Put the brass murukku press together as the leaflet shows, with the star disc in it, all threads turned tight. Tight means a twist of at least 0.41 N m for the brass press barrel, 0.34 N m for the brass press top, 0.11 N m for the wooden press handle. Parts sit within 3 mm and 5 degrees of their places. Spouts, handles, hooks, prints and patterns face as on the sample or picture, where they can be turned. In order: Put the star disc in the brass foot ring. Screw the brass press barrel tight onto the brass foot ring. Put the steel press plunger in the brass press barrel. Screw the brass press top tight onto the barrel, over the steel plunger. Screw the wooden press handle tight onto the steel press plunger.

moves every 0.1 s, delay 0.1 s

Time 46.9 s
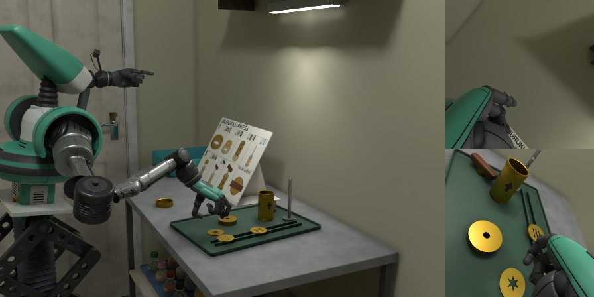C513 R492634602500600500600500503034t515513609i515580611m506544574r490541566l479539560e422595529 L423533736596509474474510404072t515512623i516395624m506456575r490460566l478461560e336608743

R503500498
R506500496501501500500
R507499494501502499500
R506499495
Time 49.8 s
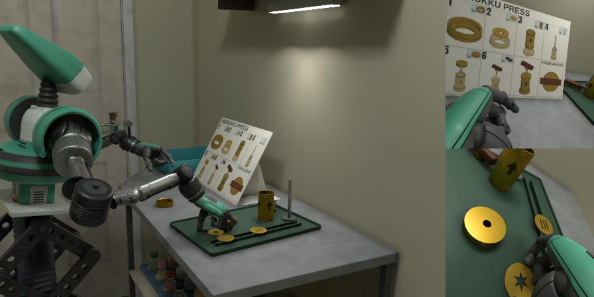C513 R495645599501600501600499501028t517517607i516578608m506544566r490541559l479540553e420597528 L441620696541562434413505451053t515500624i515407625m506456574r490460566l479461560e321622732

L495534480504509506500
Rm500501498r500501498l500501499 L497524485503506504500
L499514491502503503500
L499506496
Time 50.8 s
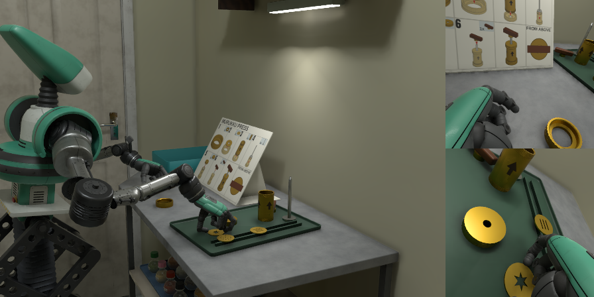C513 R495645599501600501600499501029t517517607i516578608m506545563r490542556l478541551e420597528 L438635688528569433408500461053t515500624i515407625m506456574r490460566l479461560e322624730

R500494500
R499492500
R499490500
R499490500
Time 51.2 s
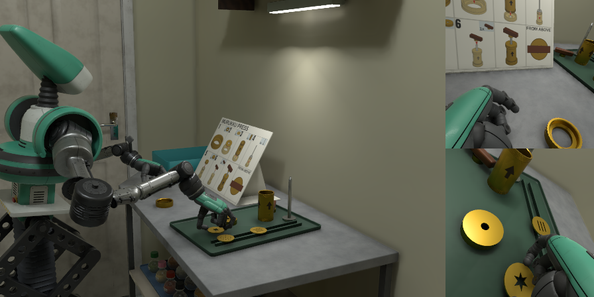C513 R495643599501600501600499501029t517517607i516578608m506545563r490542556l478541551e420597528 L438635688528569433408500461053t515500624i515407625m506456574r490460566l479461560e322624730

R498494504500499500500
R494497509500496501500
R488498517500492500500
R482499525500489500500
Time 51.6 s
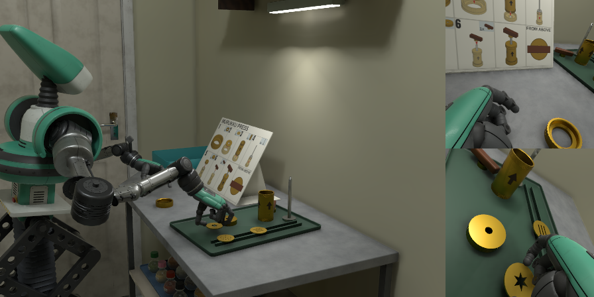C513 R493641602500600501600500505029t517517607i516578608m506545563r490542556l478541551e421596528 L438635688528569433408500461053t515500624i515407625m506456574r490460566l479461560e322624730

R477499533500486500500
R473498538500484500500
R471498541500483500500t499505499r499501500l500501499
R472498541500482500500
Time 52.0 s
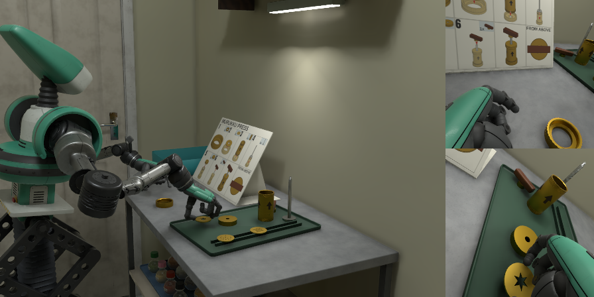C513 R483640616501600500597499526029t517517607i516578608m506545563r490542556l478541551e426592529 L438635688528569433408500461053t515500624i515407625m506456574r490460566l479461560e322624730

R478498532501485500500e524468510
R483499523501490501500e513492508
R485499520501491501500e503521508
R485499523501490500500e501533510
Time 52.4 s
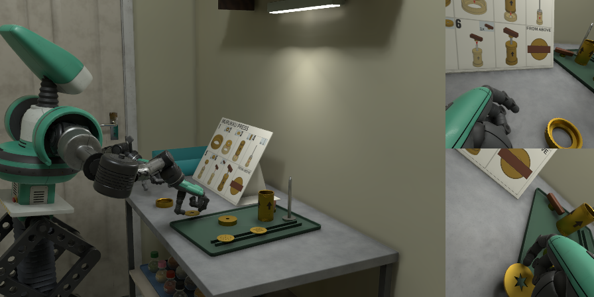C513 R474640629500600500590500544029t516517607i516577608m506545563r489543556l478542551e435581533 L438635688528569433408500461053t515500624i515407625m506456574r490460566l479461560e322624730

R480499530500487500500
R474499537500484500500
R471498541500483500500
R471498541500482500500
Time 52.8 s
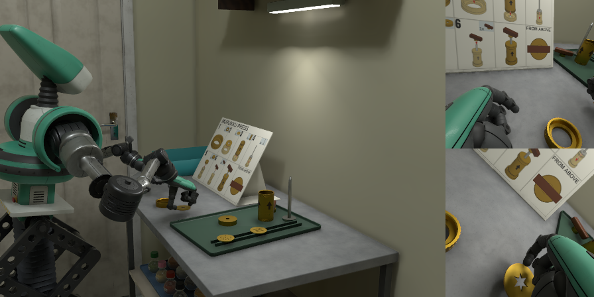C513 R464639642500600501579499561029t516517607i516577608m506545563r489543556l478542551e436598540 L438635688528569433408500461053t515500624i515407625m506456574r490460566l479461560e322624730

R471498541501482500500
R472498539501483500500
R475498535500485501500e504523534
R479499529500487501500
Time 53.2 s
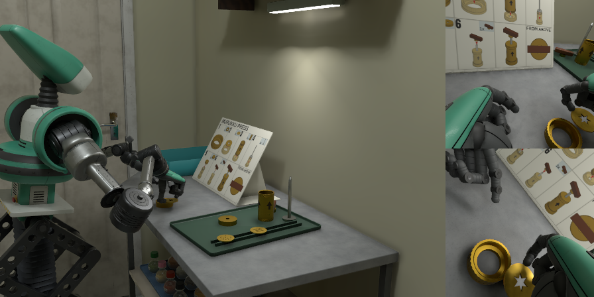C513 R452639659501600501561499580029t516517607i516577608m506545563r489543556l478542551e439611555 L438635688528569433408500461053t515500624i515407625m506456574r490460566l479461560e322624730

R485499521501491500500
R491500512501495500500
R496500505
hold
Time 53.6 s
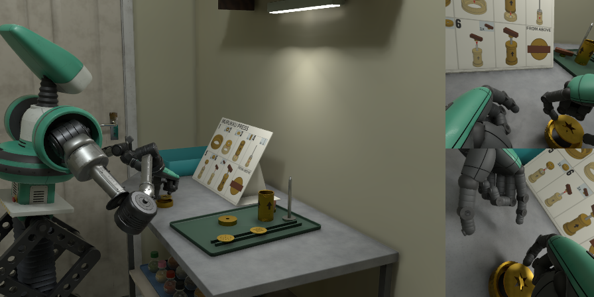C513 R447638667500600501551499586029t516517607i516577608m506545563r489543556l478542551e440617564 L438635688528569433408500461053t515500624i515407625m506456574r490460566l479461560e322624730

R500499500500500500500
hold
R499500500
R499503500
R499506500
R500507500
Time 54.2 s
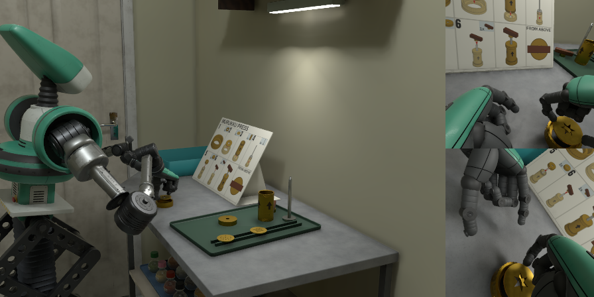C513 R446639667500600501551499586029t516517607i516577608m506545563r489543556l478542551e440617564 L438635688528569433408500461053t515500624i515407625m506456574r490460566l479461560e322624730

R500506500t500504498i501495499
R500504500t500501500i500498500
R500501500t500499500i500501500
Rt500498500
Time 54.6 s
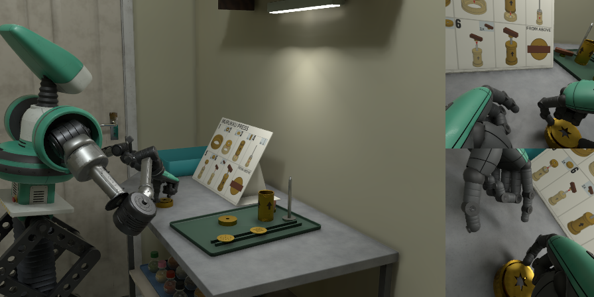C513 R446642667500600501551499586029t516517607i516577608m506545563r489543556l478542551e440617564 L438635688528569433408500461053t515500624i515407625m506456574r490460566l479461560e322624730

Rt500498501i500502502
Rt500498501i500501501m500499504r500499504l500499501
Rm500500506l501498505
R500497500m500500506l501498504
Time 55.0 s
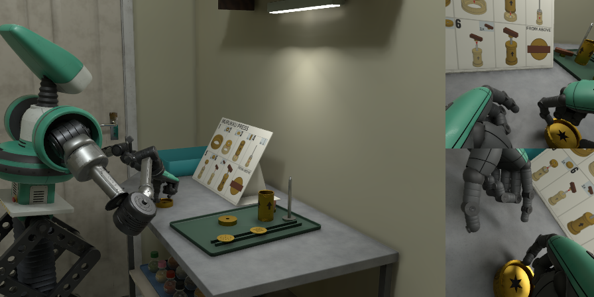C513 R446641667500600501551499586032t516515608i516579609m506544565r490542558l478541551e440617564 L438635688528569433408500461053t515500624i515407625m506456574r490460566l479461560e322624730

R500494500m500500506r501497504l501498504
R500489500m500499505r501498504l501499504
R500487500
R500488500r500500502l500501503
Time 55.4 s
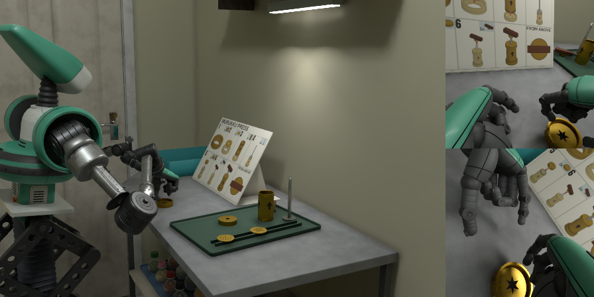C513 R446638667500600501551499586032t516514608i516579609m506544573r491540563l479539557e440617564 L438635688528569433408500461053t515500624i515407625m506456574r490460566l479461560e322624730

R499492500m500500501r500500502l500500502
R500496500
hold
hold
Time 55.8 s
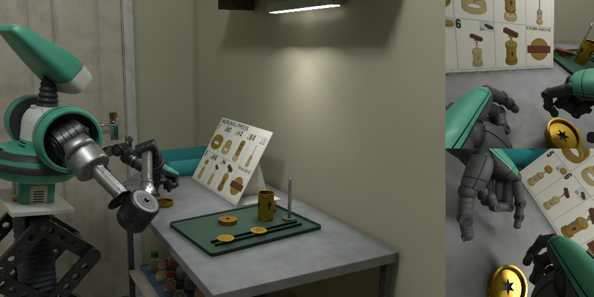C513 R446635667500600501551499586032t516514608i516579609m506543574r491540565l479539559e442616565 L438635688528569433408500461053t515500624i515407625m506456574r490460566l479461560e322624730

hold
Rt500500501i499501502m500500501
Rt501496507i500507509m500501512
Rt503487514i502517515m499514535
Rt500479514i506523513m499537547
Rt497479508i505517507m500558538
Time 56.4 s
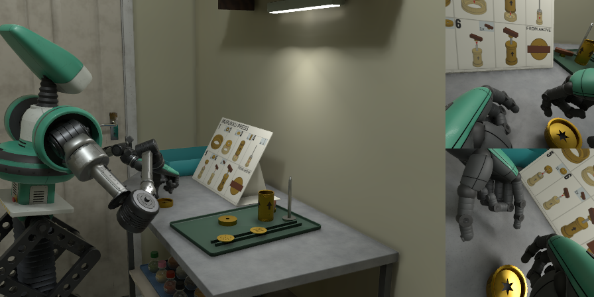C513 R446635667500600501551499586048t518506619i516592622m505548598r491540565l479539559e442616565 L438635688528569433408500461053t515500624i515407625m506456574r490460566l479461560e322624730

Rt500486501i506506501m501545517
Rt499493499i504503499m501528502
Rm501512499
hold
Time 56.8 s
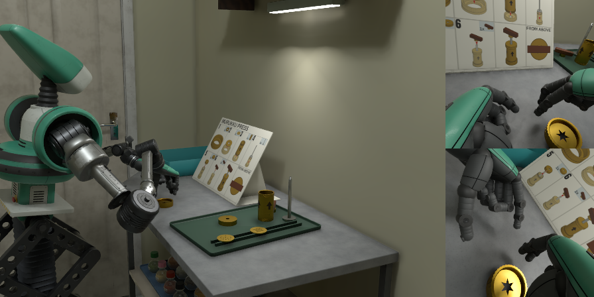C513 R446635667500600501551499586096t516488623i523604624m506601625r491540565l479539559e442616565 L438635688528569433408500461053t515500624i515407625m506456574r490460566l479461560e322624730

Ri500501500
hold
R502499499t500506501i500489501m500493500
R506498497500501500500t500511501i500485501m500488500
R515495493500502500500t499512501i500486500m500488500e501497494
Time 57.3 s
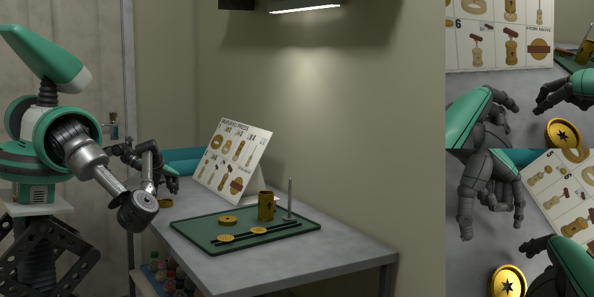C513 R447635667500600501551499586096t516488623i524604625m506605625r491540565l479539559e442616565 L438635688528569433408500461053t515500624i515407625m506456574r490460566l479461560e322624730

R525493489500503500500t499513500i500495500m500488500e502493491
R535491485500505500500t500506500i500496500m500495500e503488487
R542488482500506500500t500505500m500495500e504485485 L500499500500501500500
R546487481500506500500t500505500i500495500m500498500r499501500e504484486
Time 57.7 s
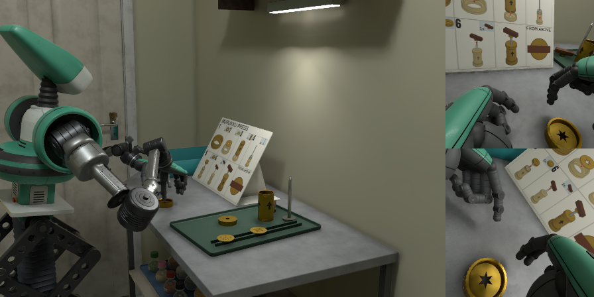C513 R457633663500600501555499584072t515503624i524591625m506590625r491540565l479539559e443613561 L438635688528569433408500461053t515500624i515407625m506456574r490460566l479461560e322624730

R548487480500506500500t500502500i500499500r499501501e504485488
R548486480500507500500e504486491
R547487480500507500500e504488494
R547487480500506499500e504489496
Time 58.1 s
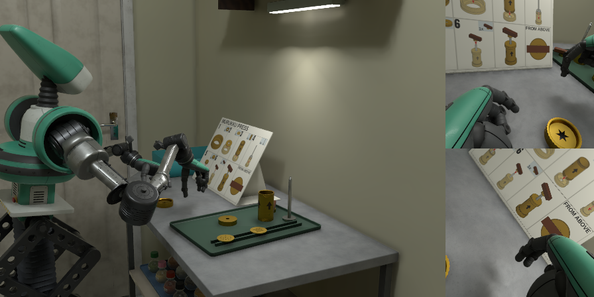C513 R477627655500600501562499578066t515506624i524587625m506588625r490540566l479539559e444606556 L438635688528569433408500462053t515500624i515407625m506456574r490460566l479461560e322624730

R548487480500506499500e505490499
R548487480500507499500e506492502
R547487480500507500500e507493505
R547487480500507500500e508493507
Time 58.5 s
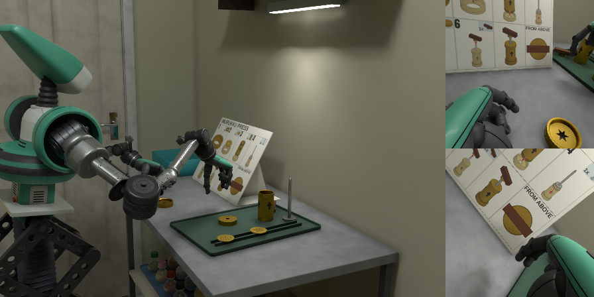C513 R497622646500600501569499572067t515506624i524588625m506588625r490540566l479539559e447602556 L438635688528569433408500462053t515500624i515407625m506456574r490460566l479461560e322624730

R547487480500506499500e509493510
R547488480499506499500e510493512
R547487480499507499500e511492515
R543488482500506499500
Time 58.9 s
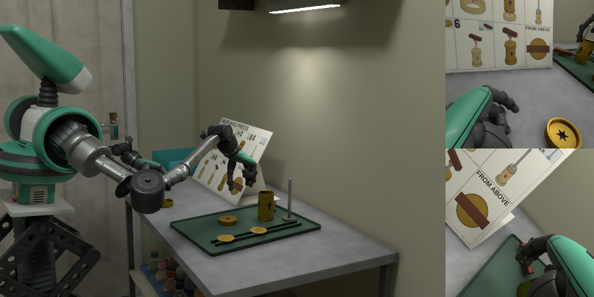C513 R518616638500600501576500565067t515506624i524588625m506588625r490540566l479539559e450599560 L438635688528569433408500462053t515500624i515407625m506456574r490460566l479461560e322624730

R537490485500505500500e510482508
R529492488500504500500e509475501
R520493491500503499500e506477497
R510497495e503486496
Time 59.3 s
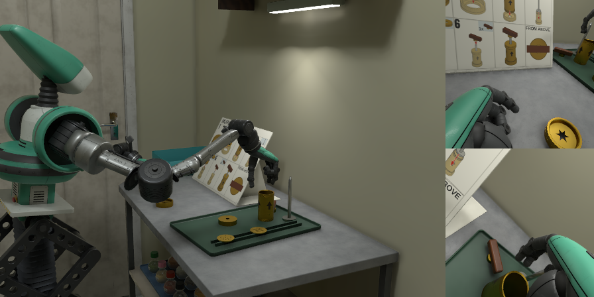C513 R534612631499600501581500559067t515506624i524588625m506588625r490540566l479539559e455592564 L438635688528569433408500462053t515500624i515407625m506456574r490460566l479461560e322624730

R504499498500501499500
hold
hold
hold
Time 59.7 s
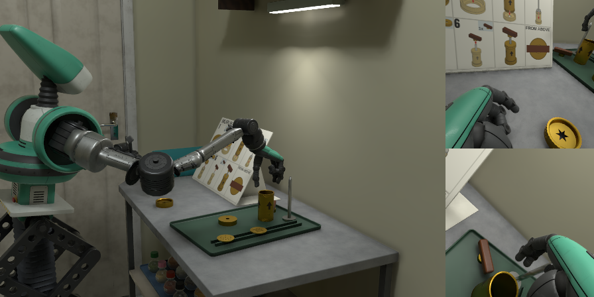C513 R537611630500600501581499558067t515506624i524588625m506588625r490540566l479539559e456588563 L438635688528569433408500462053t515500624i515407625m506456574r490460566l479461560e322624730

R499505500 L502502496
R500511500 L504504491
R501519501 L508507482
R501523500t500503500i500496500m500497500 L510510475
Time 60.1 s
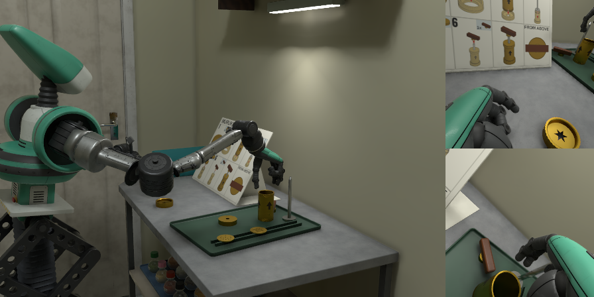C513 R537614630501600501581499558067t515506624i524588625m506588625r490540566l479539559e456589563 L439636686528569433408500462053t515500624i515407625m506456574r490460566l479461560e323625729

R500521500t500509500i500491500m500492500 L512512471
R500514500t500513500i500487500m500488500 L512512472
Rt500512500i500488500m500488500 L510510477
R500501500t500501500i500501500m500501500 L507507483t500496500i500505500
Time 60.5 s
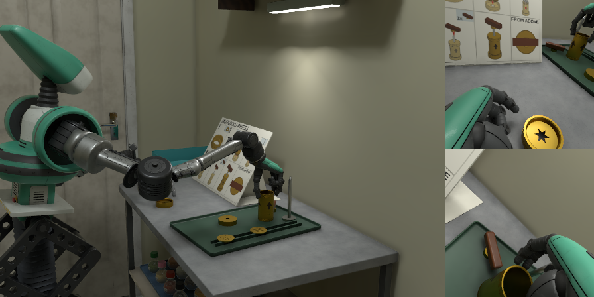C513 R537622630500600501581499558053t515512624i524580625m506581625r490540566l479539559e455591562 L444641675528569433408500462053t515500624i515407625m506456574r490460566l479461560e329630722

R500500500t501506499i499499499m500501499r500500498l500501499 L505505488499499500500t500494500i500507500
Rt501515498i499495499m500496498r500500497l501500497 L503504491t500494500i500507500
Rt502521497i499491499m500492498 L502502495500500500500t500494500i500507500
Rt501519497i499491499r500500497l501501497 Lt500494500i500506500
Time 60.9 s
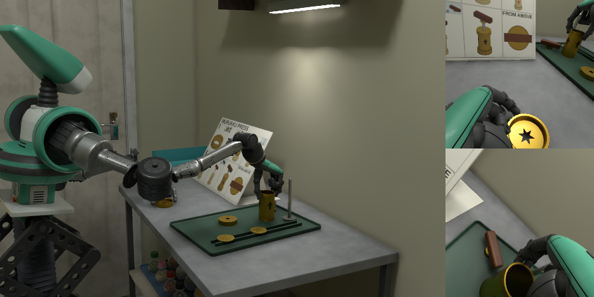C513 R537622630500600501581499558048t515516624i524578625m506579625r490541565l479539558e454591562 L446643669528568432408499461045t515495624i515413625m506456574r490460566l479461560e332633718

Rt501522496i499486499m500488498r500500497l501501497 Lt500495500i500506500
Ri499485498m500487498 Lt500495500
Rr500500497l500500498 Lt500486500i501514500m500500497r500500498l500500498
Rt502522495l500500498 Lt501477498i502522498r500500497l501500497
